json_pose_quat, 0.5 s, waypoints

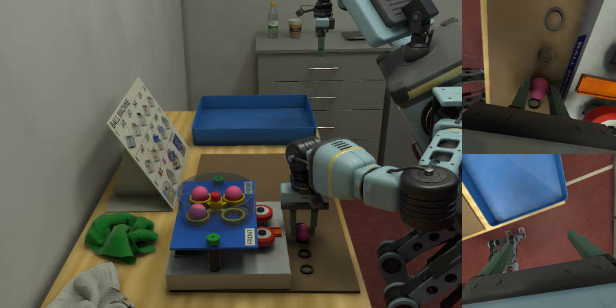R 380 -486 290, 0 0 -100, 0 -100 0, 110. L 417 347 39, 0 0 -100, 100 10 0, 35. Base. Camera 413 1374 728, 15 -89 -42, -99 -16 -3
{"right": {"position": [0.380, -0.486, 0.290], "rotation": [0.001, -1.000, 0.000, 0.002], "gripper": 0.110}, "left": {"position": [0.417, 0.347, 0.039], "rotation": [0.000, 0.672, 0.740, -0.002], "gripper": 0.035}, "base": [0.000, 0.000, 0.000]}

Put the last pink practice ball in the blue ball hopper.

{"left": {"position": [0.494, 0.396, 0.202], "rotation": [0.002, 0.534, 0.845, 0.000], "gripper": 0.033}}
